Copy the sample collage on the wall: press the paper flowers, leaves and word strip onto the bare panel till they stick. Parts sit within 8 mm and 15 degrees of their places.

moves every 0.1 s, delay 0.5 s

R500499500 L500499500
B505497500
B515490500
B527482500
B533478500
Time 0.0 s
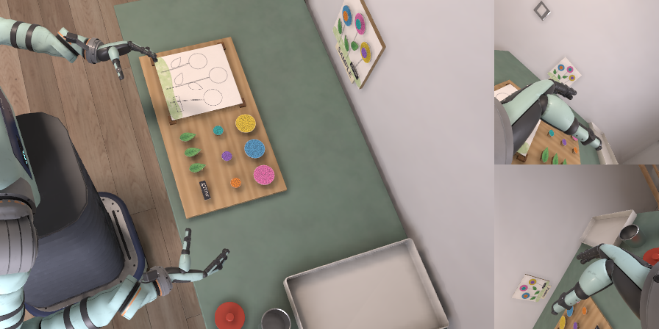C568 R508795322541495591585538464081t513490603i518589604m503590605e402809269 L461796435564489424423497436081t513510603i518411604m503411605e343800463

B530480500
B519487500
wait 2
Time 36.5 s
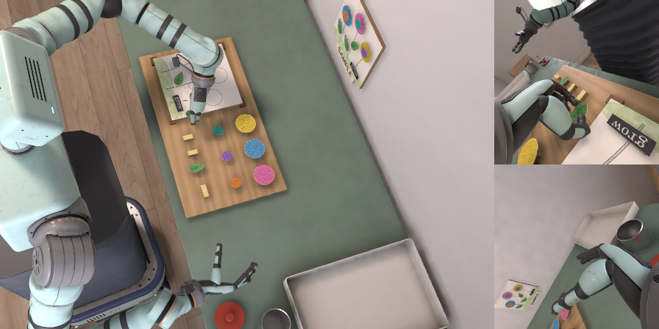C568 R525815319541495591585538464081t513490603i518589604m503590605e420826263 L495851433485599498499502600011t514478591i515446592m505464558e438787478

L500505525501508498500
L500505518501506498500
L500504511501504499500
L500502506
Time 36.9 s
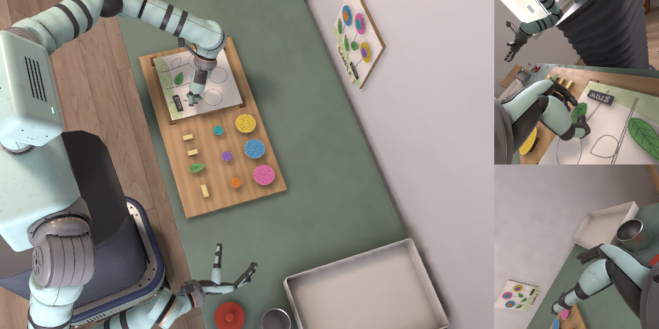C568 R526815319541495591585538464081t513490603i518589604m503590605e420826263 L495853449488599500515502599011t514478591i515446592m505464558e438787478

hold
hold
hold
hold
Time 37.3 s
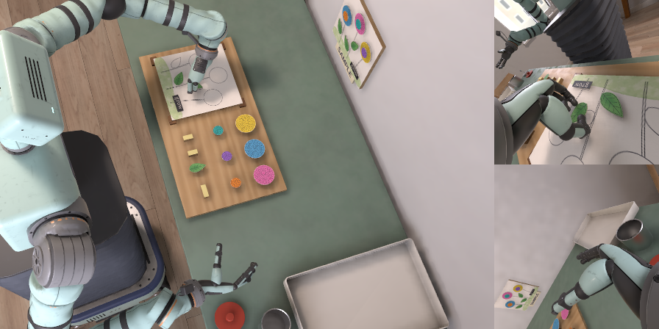C568 R526815319541495591585538464081t513490603i518589604m503590605e420826263 L495855458490600502524501597011t514478591i514446592m505464558e440788476

hold
L499499499
hold
L499498499
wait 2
L499500499501499496500
L499501499502497491500
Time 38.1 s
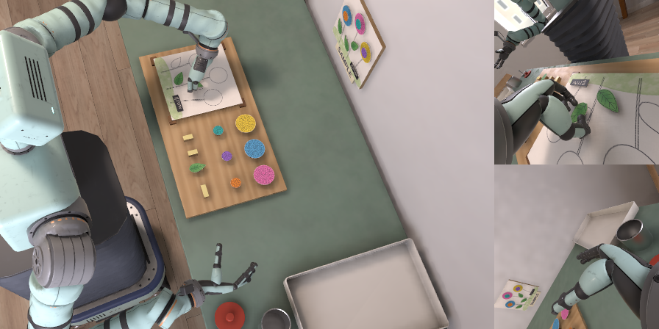C568 R526815319541495591585538464081t513490603i518589604m503590605e420826263 L495856458490600502524500597012t514479591i514445592m505464558e440788476

L499501500503496490500
L499501499502496491500
L500502499501497494500
L500503500
L499504499
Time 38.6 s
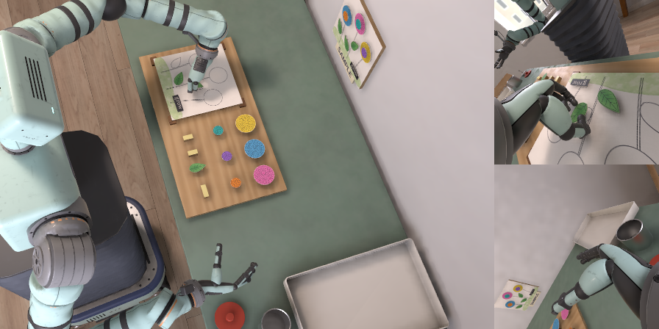C568 R526815319541495591585538464081t513490603i518589604m503590605e420826263 L495856458495600504523498597011t514479591i514446592m505464558e437788478

L499504499
L499503500
L499503500
L499503500
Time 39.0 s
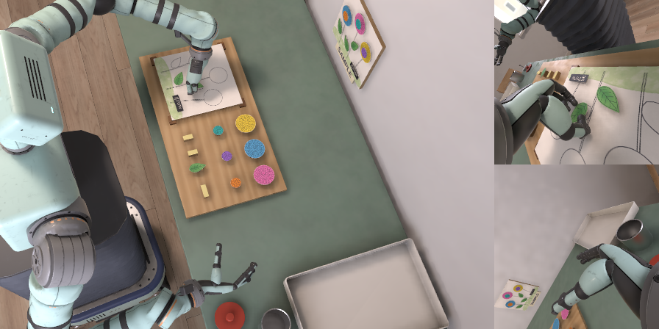C568 R525815319541495591585538464081t513490603i518589604m503590605e420826263 L496857458505600507518492598011t514478591i515446592m505464558e432789480

hold
hold
L499503500i500501500
Lt499503500i499496501m500500502
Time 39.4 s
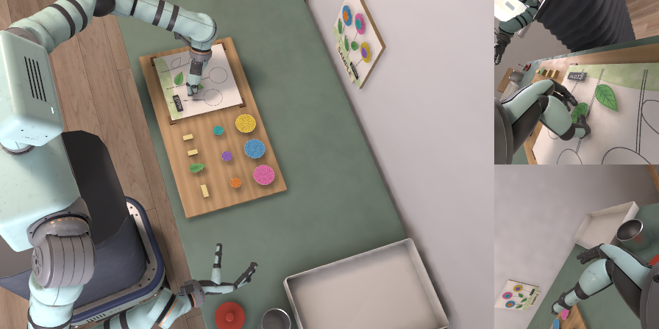C568 R525815319541495591585538464081t513490603i518589604m503590605e420826263 L496859458505600507518492598011t514479591i515446591m505464558e432790480

L499503502t499507500i499490501m500500503
L500501503t499508501i499489501m500500504
Lt499507500i498489501
L499500500i498490501
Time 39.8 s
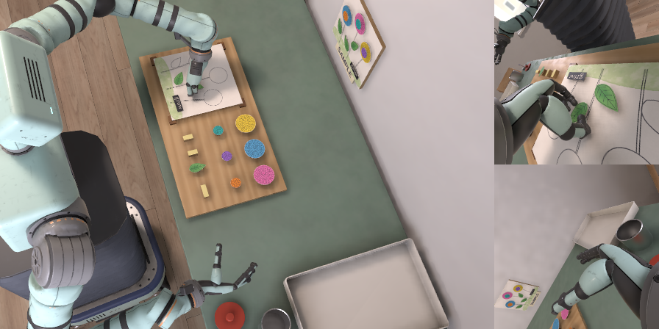C568 R525815319541495591585538464081t513490603i518589604m503590605e420826263 L496859458505600507518492598011t514479591i515446591m505464558e433790480

Li499491502
Li499492502
L499499500500500500500i499493502
L499494500497500501500t501500500
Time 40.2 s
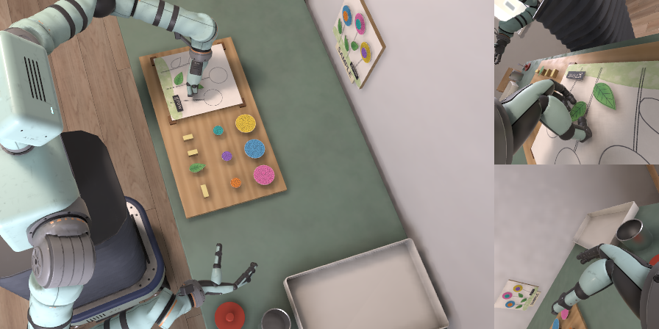C568 R526815319541495591585538464081t513490603i518589604m503590605e420826263 L496859459505600507518492598021t514485591i514440590m505464562e433790480

L499489499493500502500i499495502
L498489492492500502500i500502500
L496494484492500502500i501505499
L496499484494500501500
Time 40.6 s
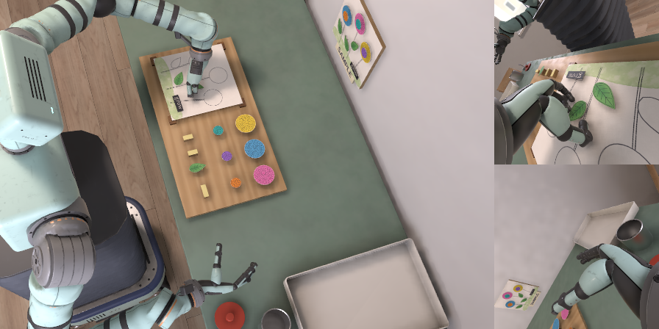C568 R525815319541495591585538464081t513490603i518589604m503590605e420826263 L496859458505600507518493598026t513487590i513434590m505464563e433790480

L497502489496500501500t499500500i500503500e503502497
L499504494497500501500
L499506498
L499505500
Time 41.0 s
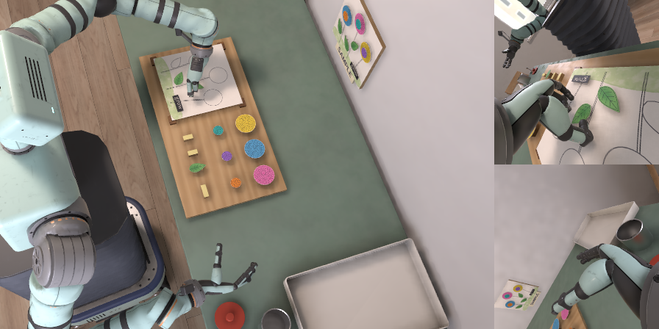C568 R526815319541495591585538464081t513490603i518589604m503590605e420826263 L496856456503600497518503598028t514487590i513430592m505464563e433791480

L499503500t501500500
L499504500
hold
Lt502501501
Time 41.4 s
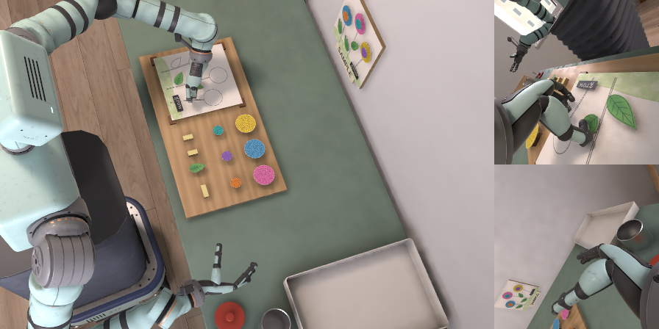C568 R525815319541495591585538464081t513490603i518589604m503590605e420825263 L495858451502600491518509598026t513487590i513434591m505464563e434792478

hold
L498502500
L498496500t500502501
L498489498t499502501
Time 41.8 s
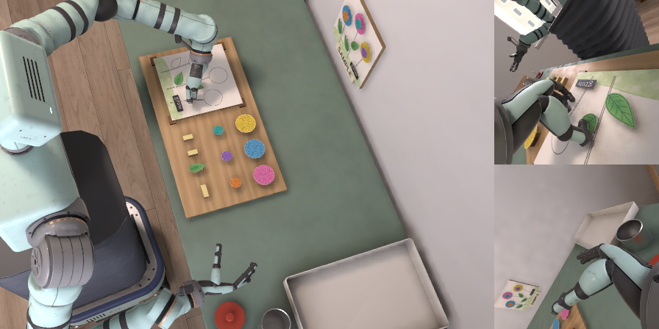C568 R525815319541495591585538464081t513490603i518589604m503590605e420825263 L495858451502600491517508598025t514486590i513434592m505464563e434792478

L499485489500497501500t499501501
L499485476501494503500t499499500
L500487464501492505500
L501489455501490505500
L500493452502490506500
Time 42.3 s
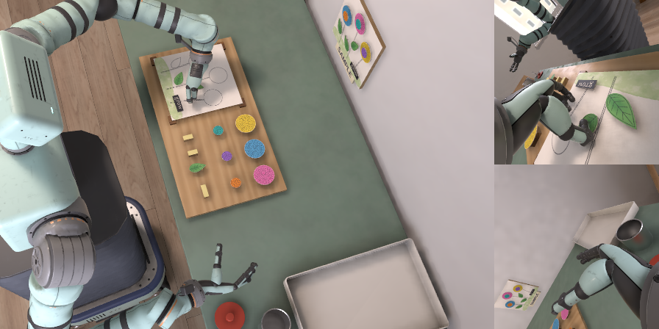C568 R526815319541495591585538464081t513490603i518589604m503590605e420826263 L495856451502600491518509598026t514488591i513434592m505464563e433791479

L500496451501489506500e514498491
L501497451501489506500
L500499451501489506500
L500502451501489505500
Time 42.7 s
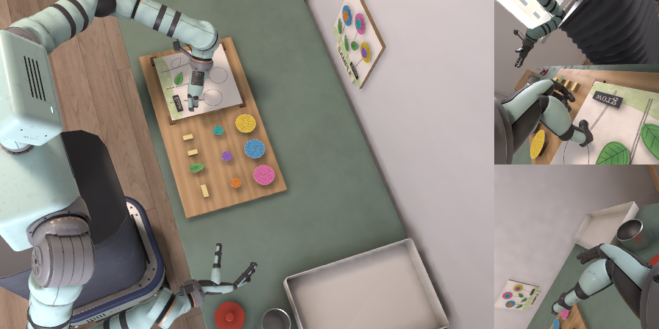C568 R525815319541495591585538464081t513490603i518589604m503590605e420825263 L496851436496600493505507600026t513487591i513434592m505464563e435789479

L500504452501489505500
L500506458502490505500
L500506464501492504500
L500507474501494503500
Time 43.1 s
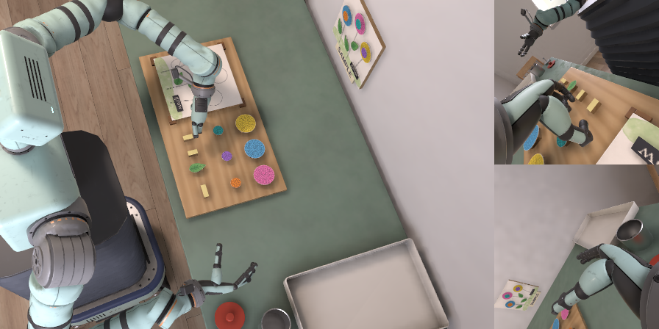C568 R526815319541495591585538464081t513490603i518589604m503590605e420825263 L497851415487599494488505599026t513487591i513434592m505464563e442789474

L499507484501496501500
L499503492500498500500
hold
hold
